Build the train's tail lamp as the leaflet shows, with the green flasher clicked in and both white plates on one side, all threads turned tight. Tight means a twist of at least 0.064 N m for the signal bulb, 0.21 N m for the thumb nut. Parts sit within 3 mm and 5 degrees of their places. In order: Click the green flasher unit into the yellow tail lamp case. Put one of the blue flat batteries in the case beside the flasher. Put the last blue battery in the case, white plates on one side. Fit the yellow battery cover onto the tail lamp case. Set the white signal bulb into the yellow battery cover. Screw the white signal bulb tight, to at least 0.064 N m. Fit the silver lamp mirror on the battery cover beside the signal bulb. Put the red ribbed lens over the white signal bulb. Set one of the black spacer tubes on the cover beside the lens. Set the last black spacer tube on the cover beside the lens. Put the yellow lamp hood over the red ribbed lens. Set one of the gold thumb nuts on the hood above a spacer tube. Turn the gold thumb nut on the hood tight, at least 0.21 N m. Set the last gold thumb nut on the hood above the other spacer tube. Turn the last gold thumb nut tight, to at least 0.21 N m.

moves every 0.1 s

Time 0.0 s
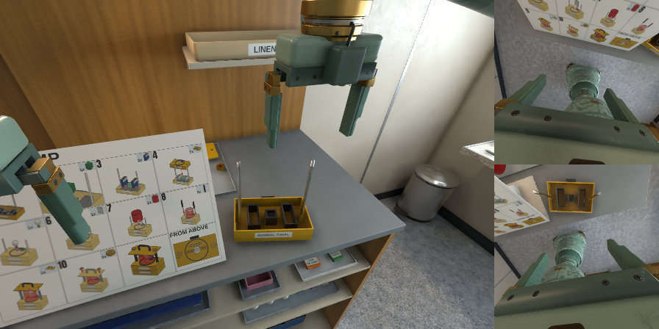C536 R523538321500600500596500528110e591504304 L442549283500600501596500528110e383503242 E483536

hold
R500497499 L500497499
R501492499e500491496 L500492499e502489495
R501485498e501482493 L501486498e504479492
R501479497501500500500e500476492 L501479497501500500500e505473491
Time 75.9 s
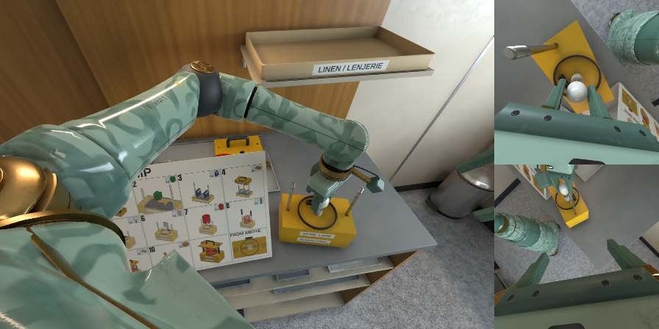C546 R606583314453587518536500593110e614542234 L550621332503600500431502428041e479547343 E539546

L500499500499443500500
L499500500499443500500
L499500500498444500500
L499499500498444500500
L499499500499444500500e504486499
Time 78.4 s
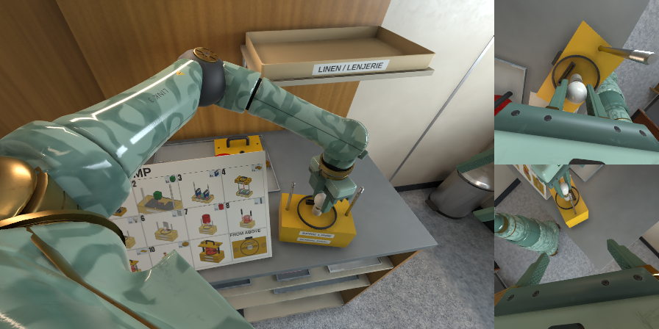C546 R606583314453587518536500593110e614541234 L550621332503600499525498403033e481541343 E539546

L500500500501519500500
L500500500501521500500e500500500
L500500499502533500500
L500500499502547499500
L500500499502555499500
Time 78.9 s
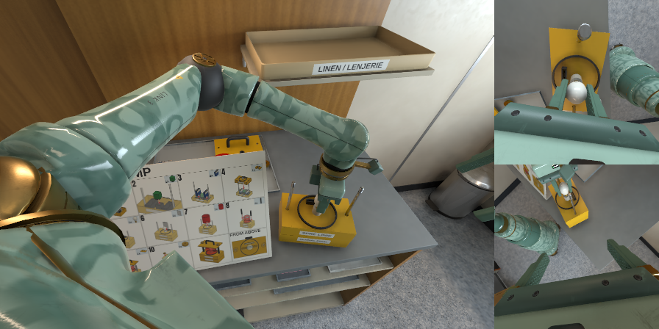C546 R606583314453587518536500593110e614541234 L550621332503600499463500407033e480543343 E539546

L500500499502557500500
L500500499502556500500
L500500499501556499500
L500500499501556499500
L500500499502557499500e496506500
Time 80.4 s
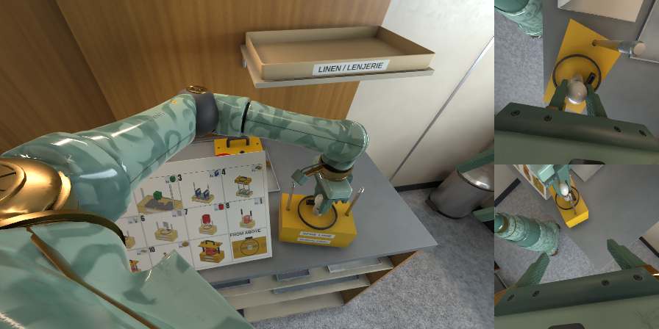C546 R606583314453587518536500593110e614541234 L549621332503600500494500600033e477557342 E539546

L500500499501519500500
L500500499501513500500
L501500499500487500500
L501500499499460500510
L501500499499446500508
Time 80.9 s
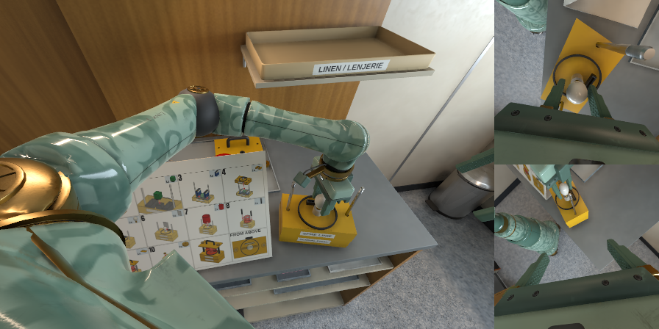C546 R606583314453587518536500593110e614541234 L549621332503600499472501596043e477557342 E539546

L500500499500443500500e502488502
L500500499500443500500
L500499500499443500500
L500499500499443500500
L500499500499443500500
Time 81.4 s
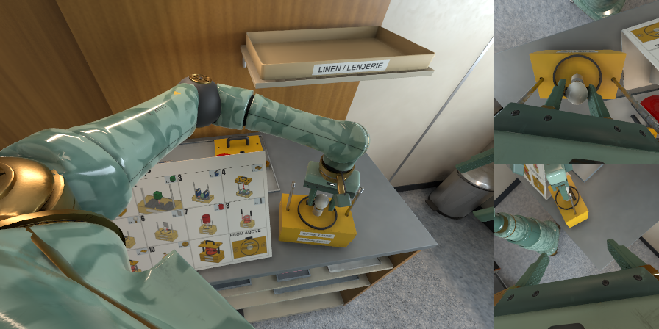C546 R606583314453587518536500593110e614541234 L550621332503600500403503523041e478552343 E539546

L500499500499444500500
L500499500499444500500
L500500500499443500500
L500499500499444500500e504488500
L499499500499444500500
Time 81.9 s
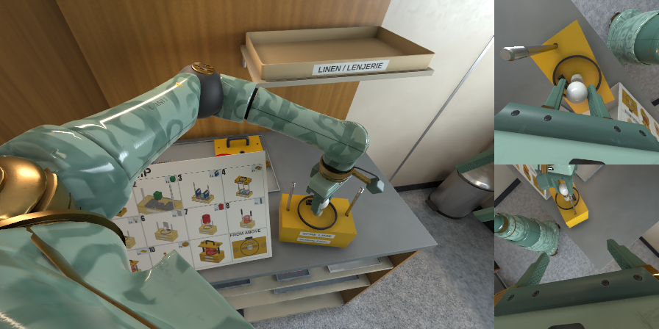C546 R606583314453587518536500593110e614542234 L550621332503600500431502428041e479547343 E539546

L499499500499444500500
L499500500499444500500
L500500501499444500500
L500499501499443500500
L499499500498443500500
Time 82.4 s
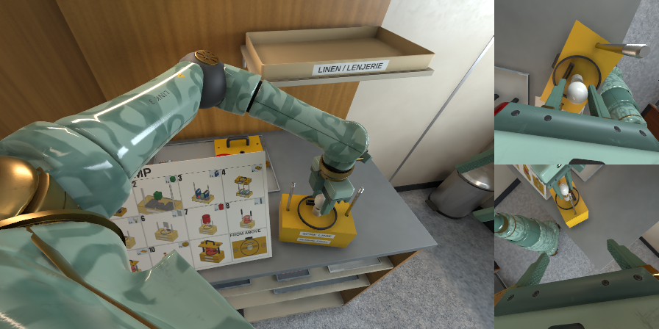C546 R606583314453587518536500593110e614542234 L550622332502600500528499404041e481542343 E539546

L499499500499443499500e504486499
L499499500499444500500
L499499499499444500500
L499499500499444500500
L499500500499444500500
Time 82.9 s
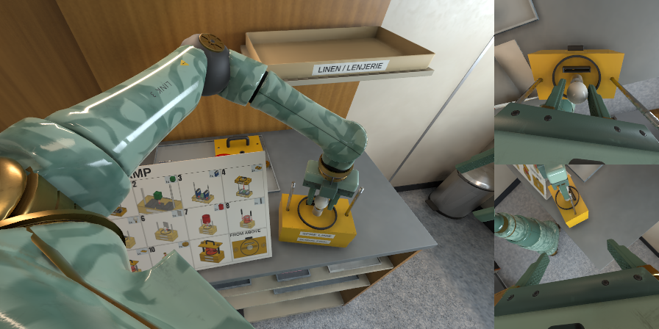C546 R606583314453587518536500593110e614542234 L549621332503600500597498476041e483535342 E539546

L500499499499448499500
L500499499499467499500
L499499500500488500500
hold
hold
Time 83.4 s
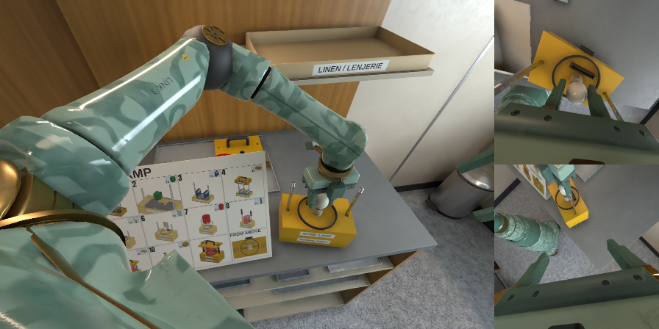C546 R606583314453587518536500593110e614542234 L549622332503600500599497516041e484532341 E539546

L500500499500524500487
L500500499501547500500
L500500500501555500500e497510502
L500500500501556500500
L500500500501557500500
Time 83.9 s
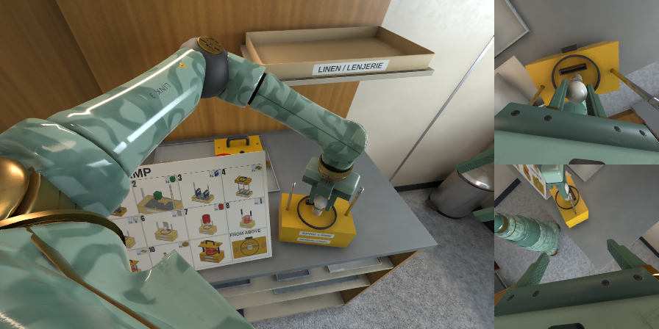C546 R606583314453587518536500593110e614541234 L549621332503600500577498436033e482537342 E539546

L500500499501557500500
L500500499502556500500
L500500499502556500500
L500500499502556500500
L500501499502556500500
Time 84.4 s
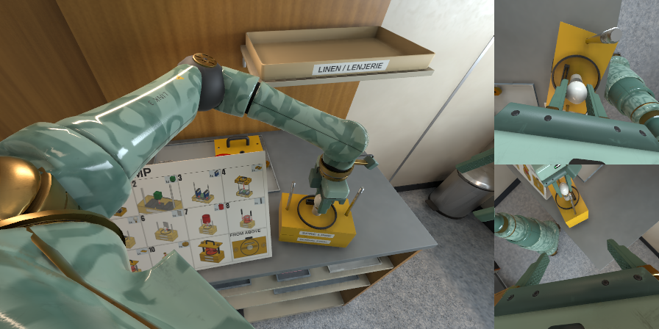C546 R606583314453587518536500593110e614541234 L549621332502600499483500401033e480543343 E539546

L500501499502557500500
L500501499501556499500e498508500
L501501499501556499500
L501501499502557499500
L500500499502557499500
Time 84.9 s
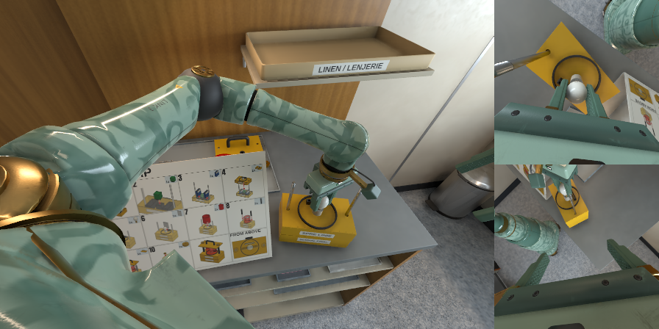C546 R606583314453587518536500593110e614542234 L549622332502600500406502465033e479548343 E539546

L500500499502554499500
L500500499501541499500
L500500498500527499500
L500500498500520499500
L500500499501519499500
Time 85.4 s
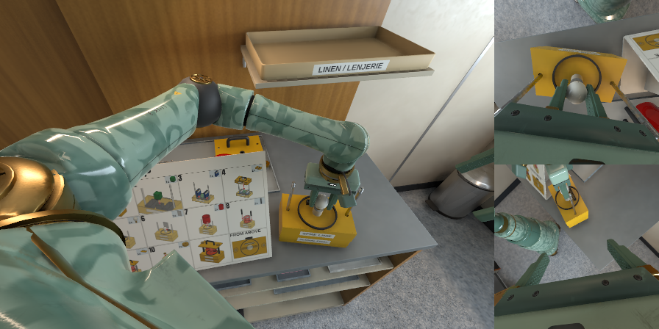C546 R606583314453587518536500593110e614542234 L549622332502600500403502526033e478552342 E539546

L500500499500519499500
L500500499500521499500
L500500499500534499500
L500500499501547499500
L500500499501554499500
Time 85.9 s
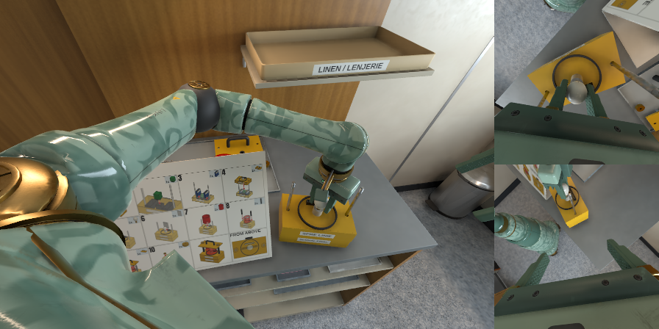C546 R606583314453587518536500593110e614542234 L549622332503600500437502578033e477555342 E539546

L500500499501556500500
L500500499501557500500e499505499
L500500499501552500500
L500500499501525500500
L500500499501498500500
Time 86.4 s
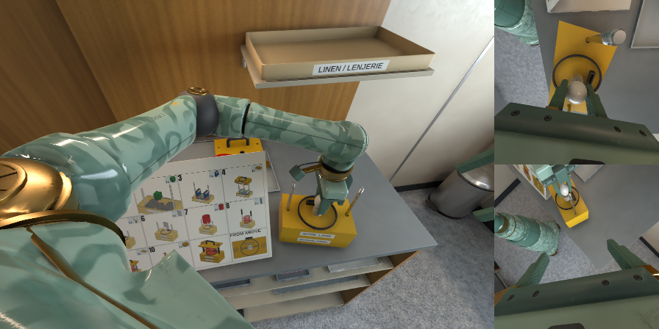C546 R606583314453587518536500593110e614542234 L549622332502600499506501600033e477558342 E539546

L500500499501484500500
L500500499500481500500
L500500499500480500500
L500500499500478500510
L500500499500465500508
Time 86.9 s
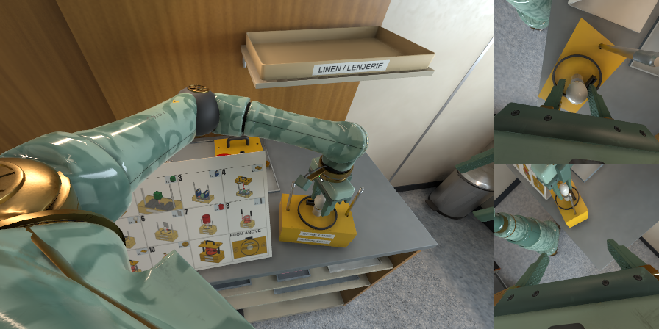C546 R606583314453587518536500593110e614542234 L549622332503600499475501597043e477557342 E539546

L500500499500451500500
L500499500499444500500
L500499500499443500500
L500500500499444500500
L500499500499444500500
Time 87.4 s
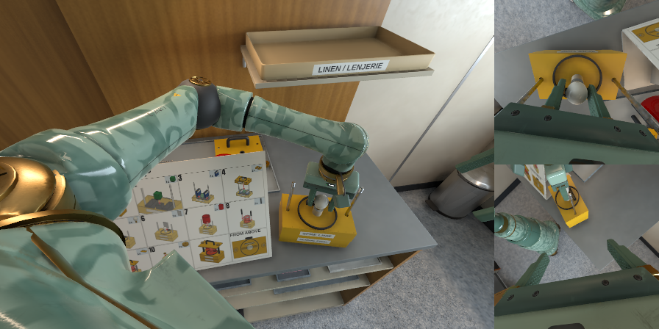C546 R606583314453587518536500593110e614542234 L549622332503600500403503523041e478553342 E539546

L500499500499444500500e503488501
L500499500499443500500
L500499500499443500500
L500499500499444500500
L500500500499444500500
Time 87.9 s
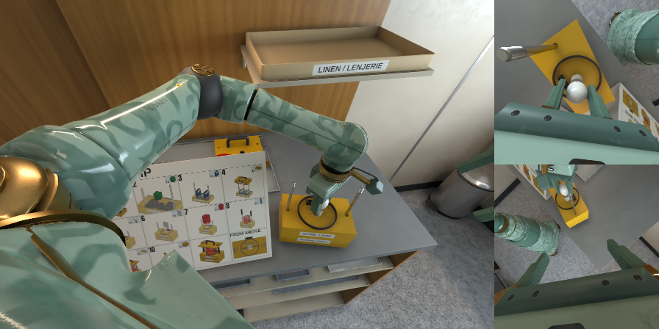C546 R606583314453587518536500593110e614542234 L550622332503600500424502435041e479548343 E539546

L500500500499443500500
L499499500498444500500
L499499501498446500500e503488500
L499500501499459500500
L500499500500473500500
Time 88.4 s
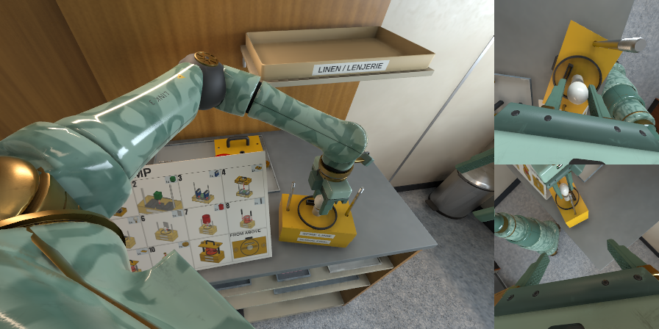C546 R606583314453587518536500593110e614542234 L550622332503600500513500401041e481543343 E539546

L499499499500480500500
L499499499500482500500
L500499499499482500500
L500500499499479500500
L499500500499466500500
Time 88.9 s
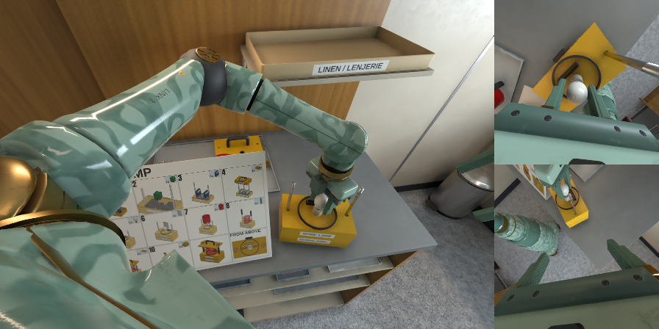C546 R606583314453587518536500593110e614542234 L550622332503600500545499411041e481541343 E539546

L499499500499452500500
L499499500499445500500
L499499500499444500500
L499499500499444500500e507485497
L499500500499448500500
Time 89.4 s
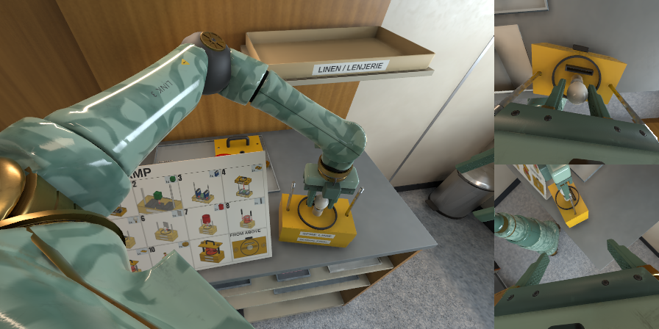C546 R606583314453587518536500593110e614542234 L549622332503600500599497487041e484535342 E539546

L500499499500467500500
L500499499500488500500
L499500500500498500500
hold
L500499500500504500488
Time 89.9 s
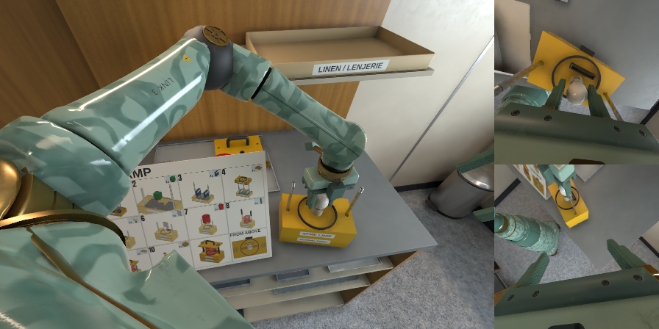C546 R606583314453587518536500593110e614541234 L549622332503600500599497516041e485533341 E539546

L500499499500522500500
L500500499501541500500
L500500499501551500500
L500500499501553500500
L500500499501552500500
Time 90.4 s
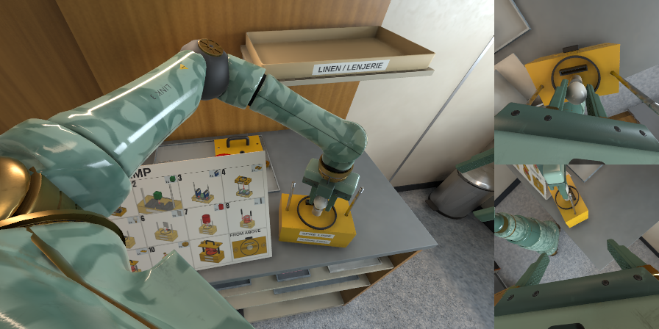C546 R606583314453587518536500593110e614541234 L549622332502600500586498449033e483537342 E539546

L500500499501552500500
L500500499501552500500
L500500499501552500500
L500500499502552500500e499507500
L500500499502553500500
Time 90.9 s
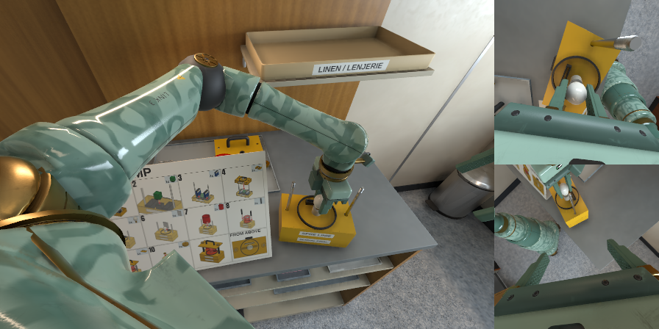C546 R606583314453587518536500593110e614542234 L550622332503600499497499400033e481543343 E539546

L500500499502553500500
L500500500501550499500
L500500500501538499500
L500500500502525499500
L500500500502519500500
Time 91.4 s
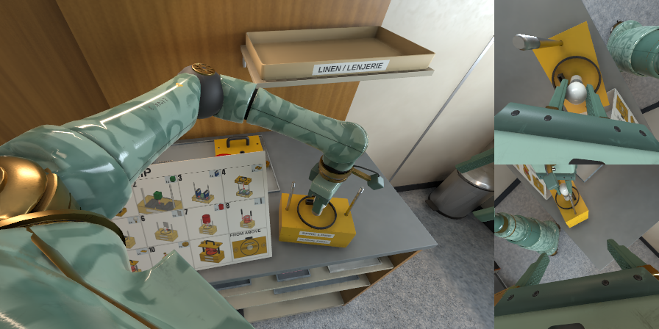C546 R606583314453587518536500593110e614542234 L550622332502600500432501426033e479547343 E539546

L500500499501517500500
L500500499501517499500
L500500499501520499500
L500500500501531500500
L500500499501544500500
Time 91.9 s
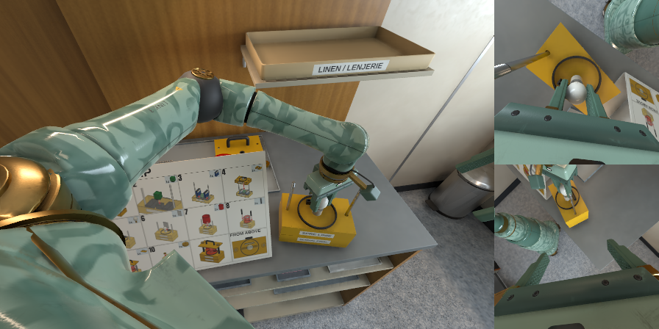C546 R606583314453587518536500593110e614542234 L550622332502600500407502464033e479549343 E539546

L499500499501551499500
L499500499501552499500e497506500
L500500499501553499500
L500500499501550499500
L500500499501538499500
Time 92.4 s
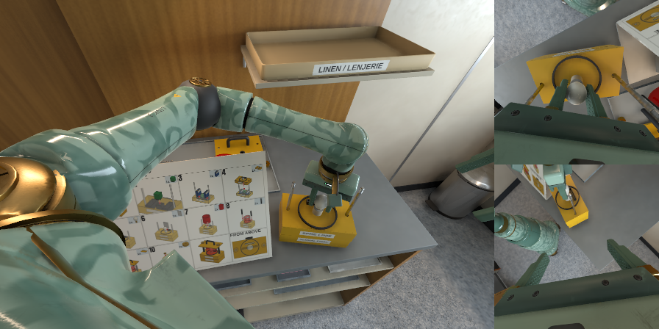C546 R606583314453587518536500593110e614542234 L549622332502600500415502553033e478553342 E539546

L500500499501525499500
L500500499500519500500
L500500499500517500500
L500500499500513500500
L501500499500508500500
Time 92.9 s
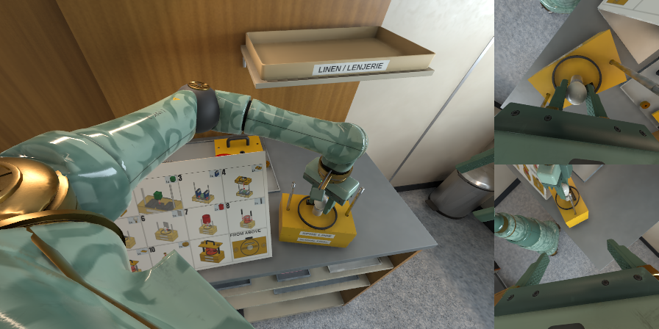C546 R606583314453587518536500593110e614542234 L549622332503600500436502577033e477555342 E539546

L501500499500506500500
L501500499500506500500
L501500499500505500500
L501500499500506500500
L501500499501511500500
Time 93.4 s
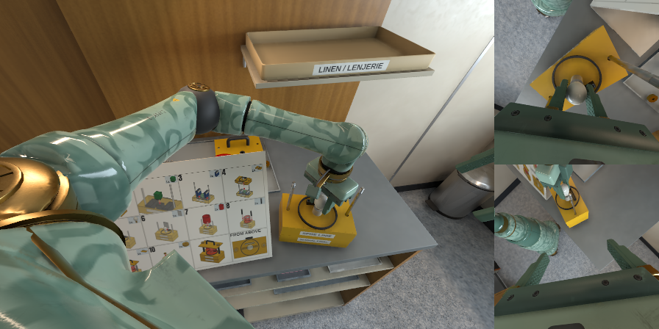C546 R606583314453587518536500593110e614542234 L549623332503600500446502584033e477556342 E539546

L501500499501515500500
L501500499500517500500
L501500498500517500500
L501500498501513500500
L501500498501508500500
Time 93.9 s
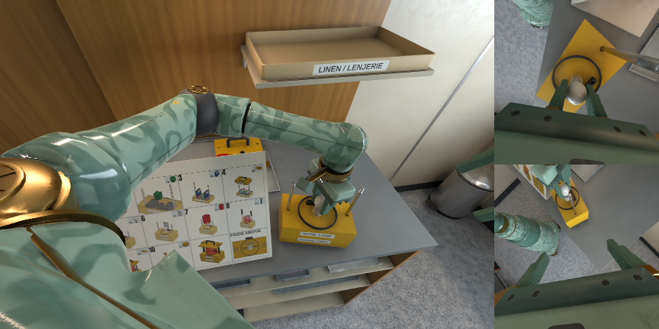C546 R606583314453587518536500593110e614542234 L549623332502600500471501596033e477557342 E539546

L501500499500506500500
L501500499500506500500
L501500498500505499500
L501500498500505499500
L501500498500506500500
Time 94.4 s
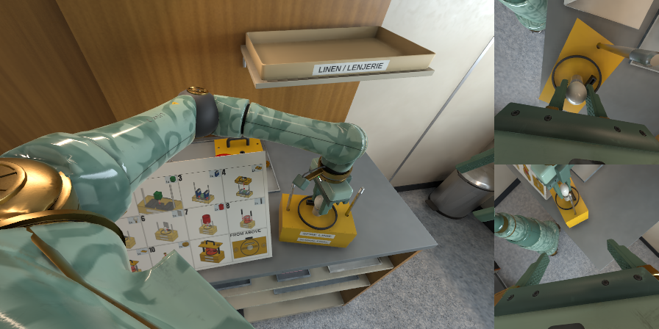C546 R606583314453587518536500593110e614542234 L549623332503600500481501598033e477558342 E539546

L500499499500498500500
hold
L500499499500498500500
hold
hold
L500499499500505500500
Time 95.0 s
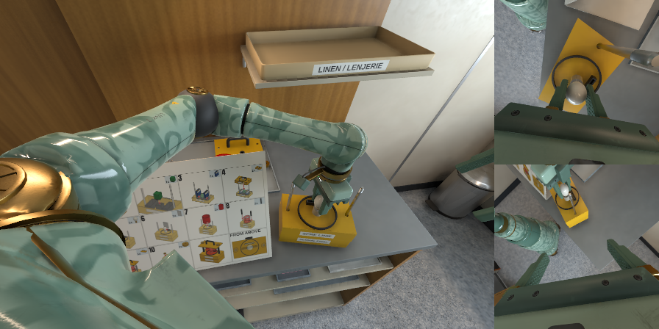C546 R606583314453587518536500593110e614542234 L549623332503600500480501598033e476558342 E539546

L500499500500509500500
L500499500500511500500
L500499499501511500500
L500499499501507500500
L500500499500503500500
